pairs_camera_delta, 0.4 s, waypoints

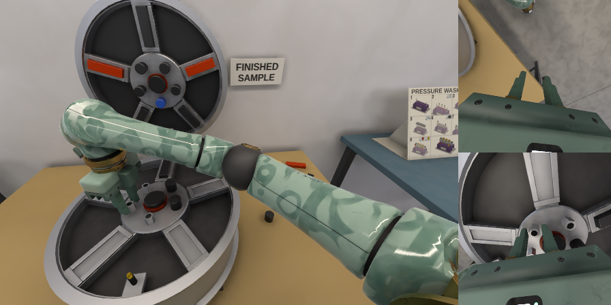R -244 125 426, 0 83 55, 18 -55 82, 28. L -503 258 80, 0 83 55, -67 41 -61, 35. Base. Head -32 34. Camera 527, 0 -83 -56

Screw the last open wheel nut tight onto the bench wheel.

R: position x=-1 y=+0 z=+0 rotation rx=-0.1 ry=-0.2 rz=-0.2 grip=-28 | L: position x=+0 y=+0 z=+0 | base forward=+0 left=+0 turn_left=+0.0
